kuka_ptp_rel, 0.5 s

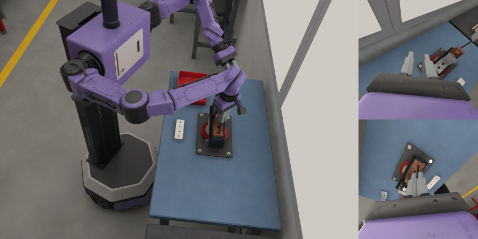R joints 97 13 94 65 -44 -122 -63, 584 -42 1069, 0 0 -100, -40 -91 0, 4. L joints 106 77 76 132 41 54 36, 537 206 1080, 76 -29 -58, -36 -93 0, 26. Torso joints 773. Base. Camera 761 -841 1980, -26 59 -76, 87 48 7

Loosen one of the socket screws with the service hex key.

R: PTP_REL {A1 7.74, A2 -1.19, A3 -13.13, A4 -0.87, A5 6.87, A6 9.45, A7 56.83}
R: GRIP(0.4)
L: PTP_REL {A1 -0.06, A2 0.03, A3 -0.04, A4 0.05, A5 -0.14, A6 -0.05, A7 0.10}
